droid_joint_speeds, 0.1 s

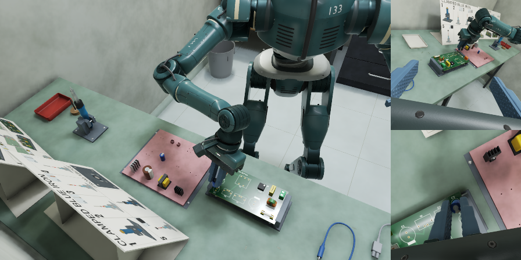R joints 67 37 -67 94 -128 99 83, 548 -222 868, 27 -20 -94, -57 -82 1, 15. L joints 19 28 20 118 -82 91 -29, 424 218 1039, 37 -90 -24, -91 -40 10, 110. Torso joints 335. Base. Camera 970 -136 1562, -64 -19 -74, -20 98 -8

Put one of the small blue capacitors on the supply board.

[-0.04, -0.02, -0.02, -0.02, -0.05, -0.06, 0.04, 1.00, 0.00, 0.00, 0.00, 0.00, 0.00, 0.00, 0.00, 0.00, 0.000, 0.000, 0.000, 0.00]
